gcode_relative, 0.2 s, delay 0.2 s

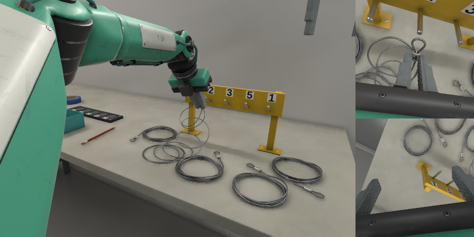R 656 -223 364, 0 0 -100, 0 100 0, 110. L 840 26 149, 36 -44 -82, -61 -78 15, 10. Camera 171 196 333, 94 -14 -32, -14 -99 2

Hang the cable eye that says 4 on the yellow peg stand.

T2 G91 G1 X3.4 Y-3.3 Z0.0 A0.0 B0.0 C0.0 S0.0
